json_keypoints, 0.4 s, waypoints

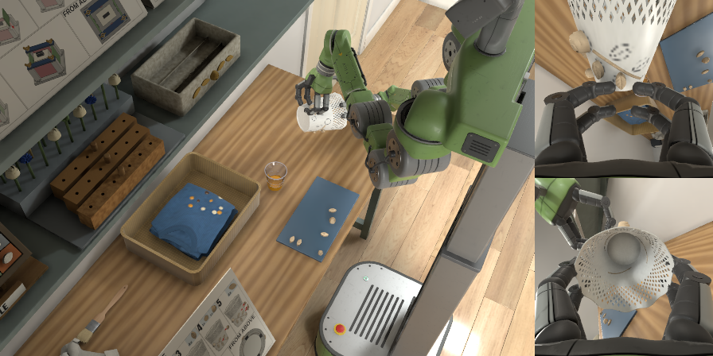R 437 -246 161, 57 81 14, 63 -32 -71, 112, tips 19 -64 147, 18 64 147, -18 64 147, -18 -62 147. L 497 -147 230, 18 28 -94, -84 54 0, 20, tips 19 18 131, 18 -18 131, -18 -18 130, -18 18 130. Base. Camera -22 1138 1606, 28 -55 -78, -87 -49 3
{"right": {"points": [368.8, -343.2, 144.6, 395.8, -225.0, 208.2, 478.6, -267.1, 114.4], "thumb": [18.5, -64.4, 147.0], "index": [18.4, 63.6, 146.9], "middle": [-18.4, 63.6, 146.9], "ring": [-18.4, -62.2, 147.1]}, "left": {"points": [475.6, -180.5, 343.0, 480.1, -135.8, 229.9, 514.0, -157.8, 229.7], "thumb": [18.7, 17.8, 130.7], "index": [18.4, -18.5, 130.9], "middle": [-18.4, -18.2, 130.3], "ring": [-18.4, 17.9, 130.3]}, "base": [0.0, 0.0, 0.000]}

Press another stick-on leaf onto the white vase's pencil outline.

{"right": {"points": [368.7, -343.6, 144.9, 400.2, -227.5, 202.8, 473.9, -265.3, 120.2], "thumb": [17.4, -35.5, 150.0], "index": [20.4, 23.1, 147.9], "middle": [-16.4, 21.6, 147.9], "ring": [-16.4, -25.3, 148.1]}, "left": {"points": [476.1, -181.5, 347.3, 481.1, -136.4, 234.4, 515.4, -158.7, 234.4], "index": [18.4, -18.1, 131.1], "middle": [-18.4, -18.1, 131.2], "ring": [-18.4, 17.8, 131.2]}, "base": [-0.3, 0.5, 0.000]}
